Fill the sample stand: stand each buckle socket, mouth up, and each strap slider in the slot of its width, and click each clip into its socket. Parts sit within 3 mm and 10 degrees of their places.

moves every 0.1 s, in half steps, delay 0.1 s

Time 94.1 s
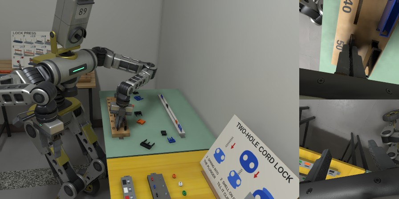C527 R423647431500600500424500565070e353605444 L467692543489599496597512521003e505637610

L498504500510500475500
L498506500
L498508500
L498506500500500500500
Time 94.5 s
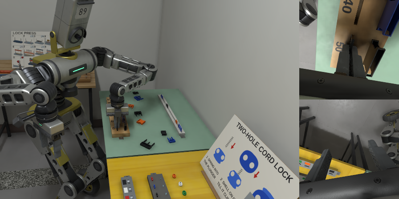C527 R423647431500600500424500565070e354605444 L467694543500600500598500522003e505636604

hold
hold
L500502500500500500510
L500500500500500500508
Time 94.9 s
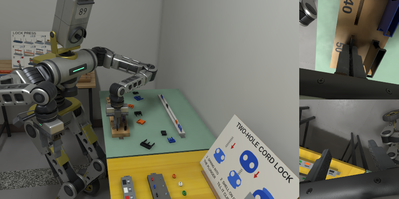C527 R423647431500600500424500565070e353605444 L467694543500600500598500522008e505636604

L500490500
L500474498
L503464497502502500500
L508462492502506498500
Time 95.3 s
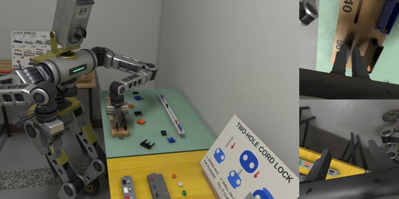C527 R423647431500600500424500565070e353605444 L467689542500600501598500521011e506634603

L524468477507516497500
L541478462512528494540
L566484441518542492540
L584488425525554491540
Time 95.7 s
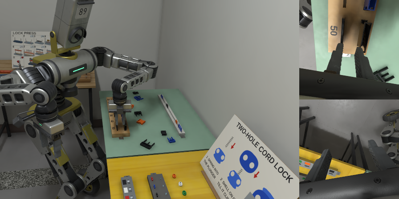C527 R423647431500600500424500565070e353605444 L476684534505600508600495501051e505629594

L595496413530560492518
L598504411534560493500
L589510422532556495500
L574516435525546497500
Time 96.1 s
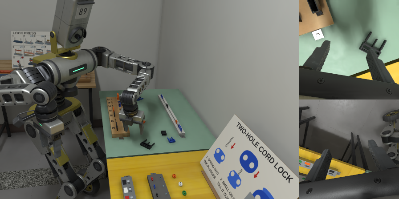C527 R423647431500600500424500565070e353605444 L495684517516595527591496459069e498624573

L554516453517532498500
L533512471511520498500
L515506487506510499500
hold
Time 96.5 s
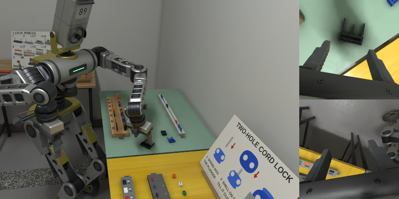C527 R423647431500600500424500565070e353605444 L503686509521592533583501444069e491624563

hold
L502502500
hold
hold
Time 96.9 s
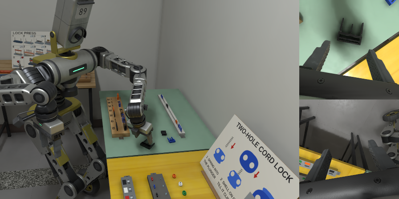C527 R423647431500600500424500565070e353605444 L503686509522592533583501444069e491625562

L502506502
L503514505
L505528507
L508538512
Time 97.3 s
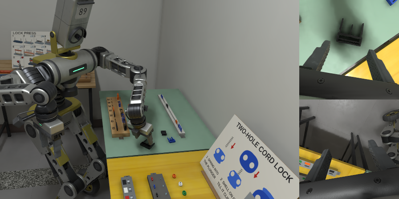C527 R423647431500600500424500565070e353605444 L504689510522592533583500444069e491626563

L509544514498502500500
L511542515
L508532512500500500500
L505520507
